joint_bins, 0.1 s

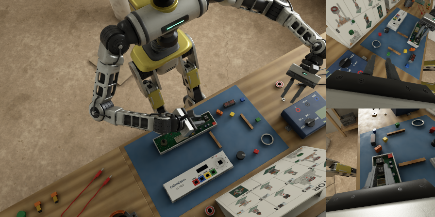R joints 18 36 -31 113 -101 70 -49, 376 -59 892, 5 78 -62, 100 -6 1, 20. L joints 41 54 -31 86 -76 74 -58, 515 257 980, 26 -72 -64, -94 -34 0, 29. Torso joints 434. Base. Camera 767 -363 1958, -43 17 -89, 51 86 -9

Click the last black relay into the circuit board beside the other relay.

128 128 128 128 127 128 129 0 128 128 128 128 128 128 128 67 128 128 128 128
